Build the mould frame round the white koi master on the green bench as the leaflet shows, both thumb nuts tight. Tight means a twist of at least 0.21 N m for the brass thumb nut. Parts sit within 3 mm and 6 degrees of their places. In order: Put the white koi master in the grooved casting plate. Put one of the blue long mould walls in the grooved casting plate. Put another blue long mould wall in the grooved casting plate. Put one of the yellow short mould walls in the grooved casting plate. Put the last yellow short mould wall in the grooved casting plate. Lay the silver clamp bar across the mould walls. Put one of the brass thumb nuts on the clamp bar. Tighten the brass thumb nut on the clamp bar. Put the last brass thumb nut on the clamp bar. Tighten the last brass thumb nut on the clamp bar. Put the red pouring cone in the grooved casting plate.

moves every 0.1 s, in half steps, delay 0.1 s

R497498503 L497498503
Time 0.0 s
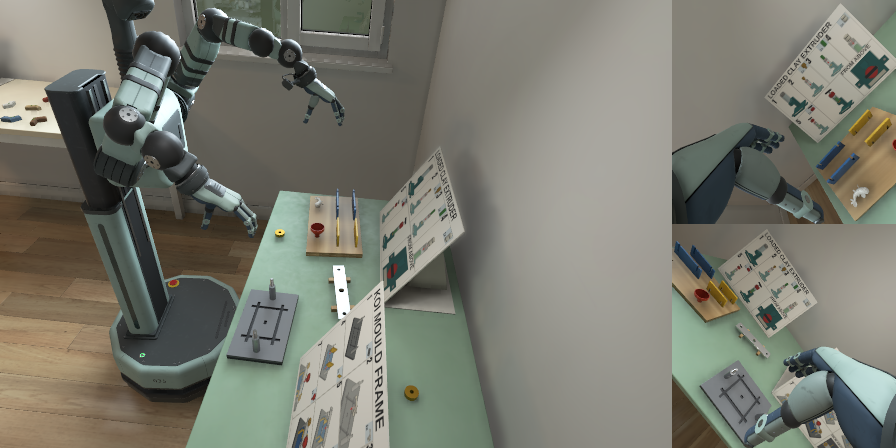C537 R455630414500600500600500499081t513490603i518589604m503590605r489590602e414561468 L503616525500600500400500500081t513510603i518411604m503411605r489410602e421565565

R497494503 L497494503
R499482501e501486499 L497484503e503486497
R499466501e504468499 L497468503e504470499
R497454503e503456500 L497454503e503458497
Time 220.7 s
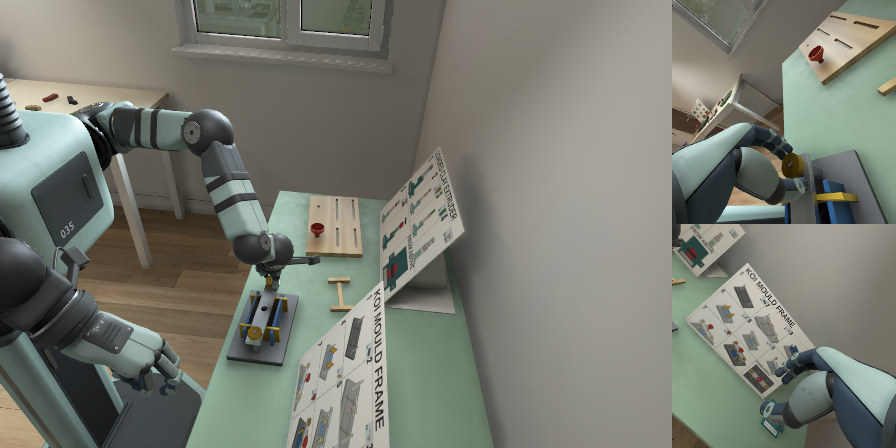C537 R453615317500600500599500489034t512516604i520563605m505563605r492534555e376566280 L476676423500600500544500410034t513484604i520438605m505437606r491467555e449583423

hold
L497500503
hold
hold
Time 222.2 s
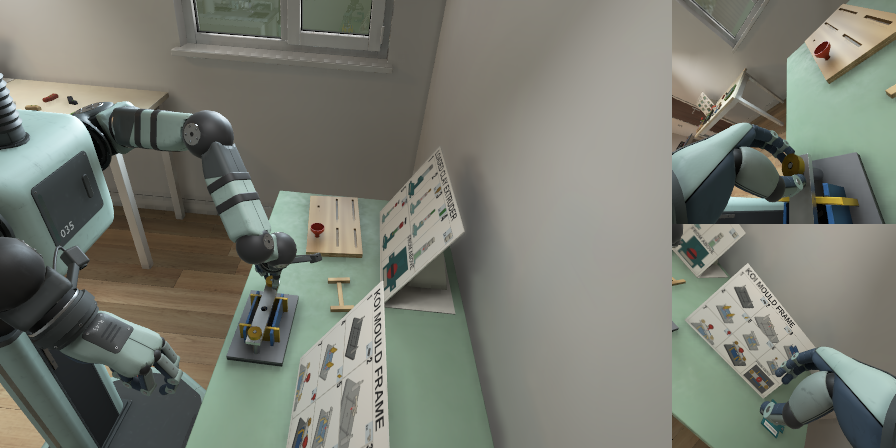C537 R452615317500600500599500489034t512516604i520563605m505563605r492534555e376566280 L476676423500600500545500411023t513479604i520444605m506444605r491466553e449583423

L497500503500526500500i499508498m499508497r500500498
L497500503500550500500t501485496r500500498
L498498504500580500500r500500498
L498500504500602500500t501484496r500500498e489456505
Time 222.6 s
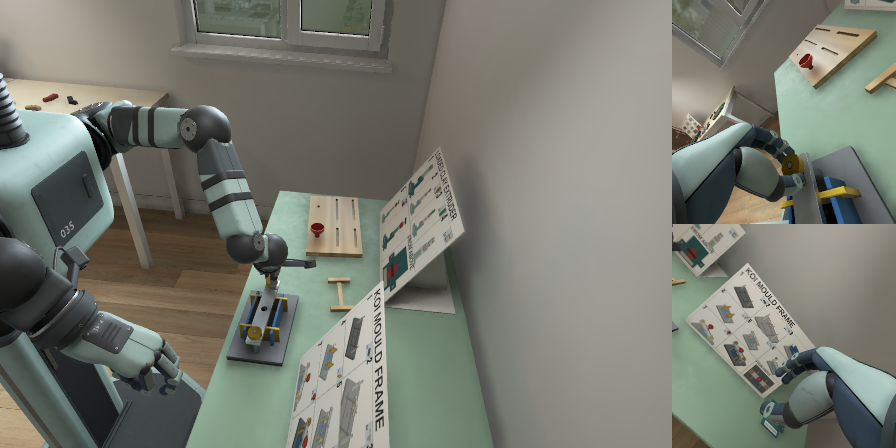C537 R452615317500600500599500489034t512516604i520563605m505563605r492534555e376566280 L476676423500600500513500401022t513479604i519444605m505445605r491466551e448578422

L498500504500612500500t501483495i499508498r500499498e496462523
L498500504500612500500t501481495i499509498m500508497r500499498e500466530
L500500503500612500500t501479493i499510497m500509496r500499498
L500500503500612500500
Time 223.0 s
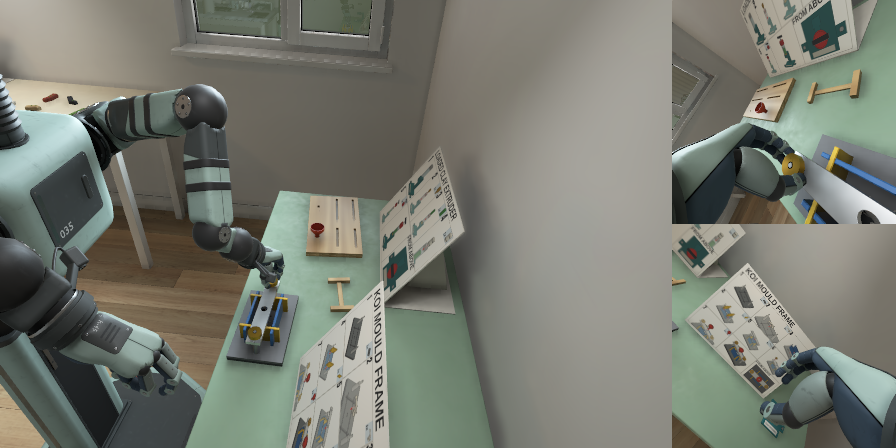C537 R452615317500600500599500489034t512516604i520563605m505563605r492534555e377566280 L476676423500600500437500423021t514479604i519445605m505446605r491465548e447570427

L498500504499612501500t500479493r500499499
L498500504499608501500i499510497r500499499
L498500504499596499500
L498500504499582499500
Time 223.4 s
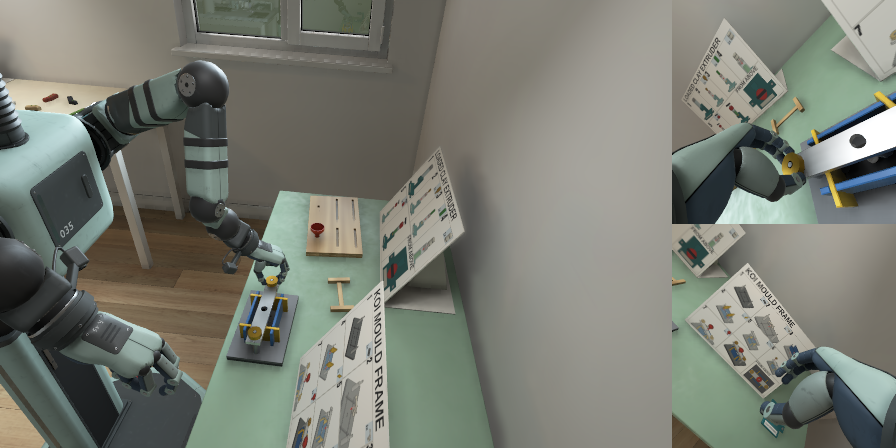C537 R453615317500600500599500489034t512516604i520563605m505563605r492534555e377566280 L476676423500600500401500488021t514478604i520444605m505445605r491464547e447563438

L497500503499576501500
L497500503500574503500
L497500503499574501500
L497500503499580501500
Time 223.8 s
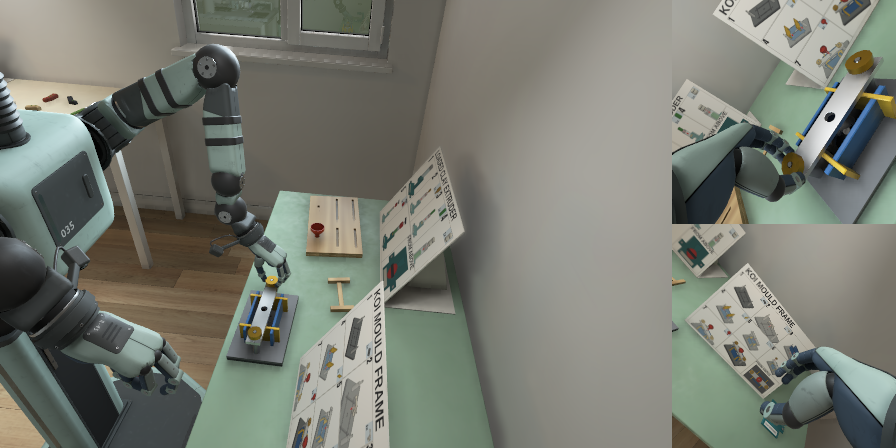C537 R453615317500600500599500489034t512516604i520563605m505563605r492534555e376567280 L476676423500600501408500540021t513478604i520444605m505445605r491464547e448562459

L497500503497590500500
L500500503497600500500
L500500503500608500500
L497498503500612500500
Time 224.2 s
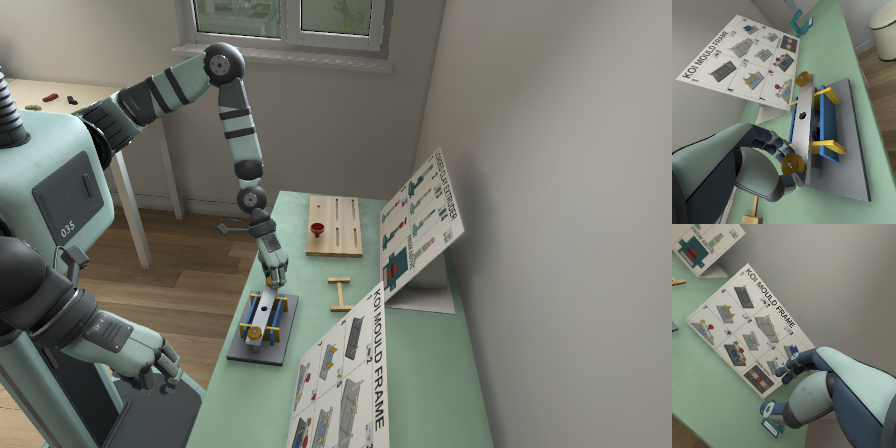C537 R452615317500600500599500489034t512516604i520563605m505563605r492534555e376567280 L476676423500600500455500589021t513478604i520444605m505445605r491464547e448565469

L497500503500614500500
L498500504500614500500
L498498504501614501500
L498498504501612501500
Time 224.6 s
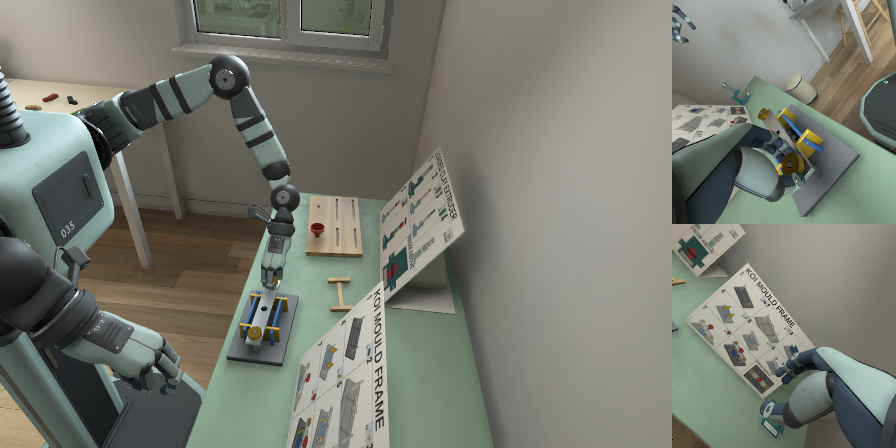C537 R453615317500600500599500489034t512516604i520563605m505563605r492534555e376567280 L476676423501600500535500594021t513478604i520444605m505444605r491464547e452571462

L498500504500612500500
L498500504500612500500
L498498504503612500500
L498498504503608500500
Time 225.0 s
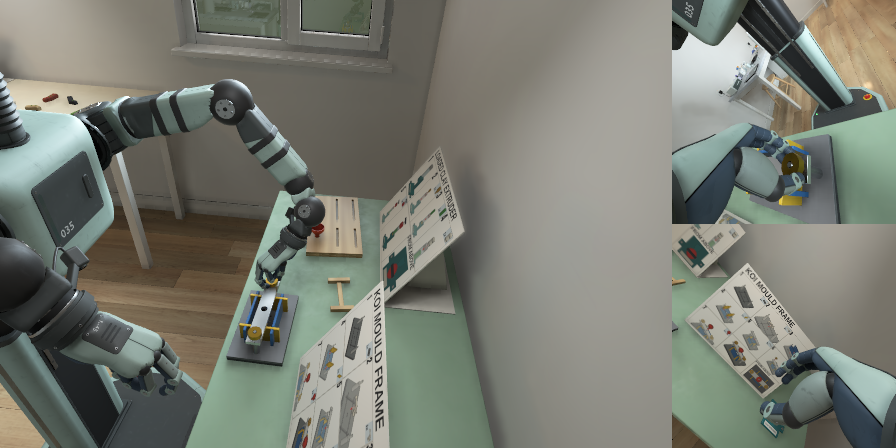C537 R452615317500600500599500489034t512516604i520563605m505563605r492534555e376567280 L476676423500600500592500540021t512478604i520444605m505444605r491464547e455579446

L498498504500584500500
L497498506500556500500
L498498507500528500500t500481494i499512496m500511496
hold
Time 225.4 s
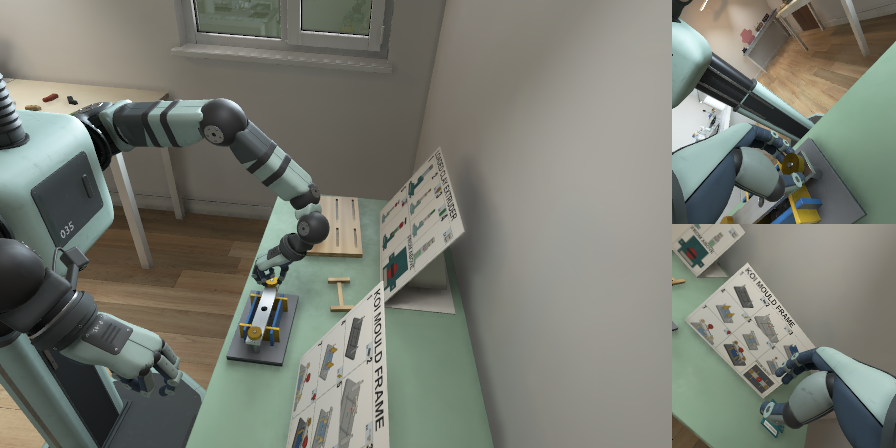C537 R452615317500600500599500489034t512516604i520563605m505563605r492534555e376566280 L476676423500600500600500495021t513478604i520444605m504445605r491464547e453582434

hold
Lt499485496i499509498m500508497
Lt500495499i499503499m500503499
Lt500500499i500499500m500499500
Lt500501500
Li500499500m500499500
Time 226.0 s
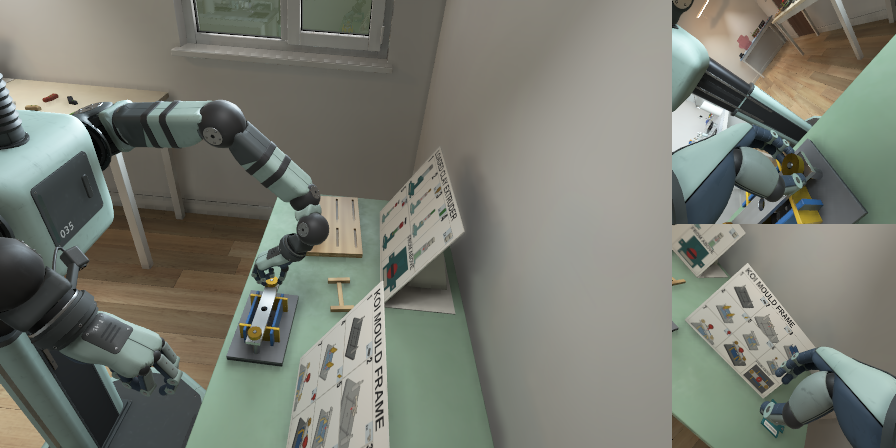C537 R452615317500600500599500489034t512516604i520563605m505563605r492534555e376566280 L476676423500600500600500494024t513480604i520442605m504443605r491464547e453582434

Li500499500
Lt500502500i500497500m500498500
Lt500504500i500495500m501495500r500501502
L497500503500500500500i500496500m501495499r500502505
Li500498500r500502506
